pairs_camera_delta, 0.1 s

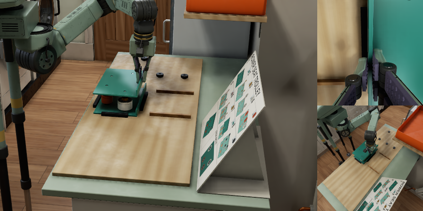R -59 -100 1846, -5 86 51, -99 -10 7, 5. Base. Camera 796, 2 -91 -42

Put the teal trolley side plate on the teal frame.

position x=+0 y=+4 z=+2 rotation rx=+0.2 ry=-0.4 rz=+0.6 grip=-5 | base forward=+0 left=+0 turn_left=+0.0
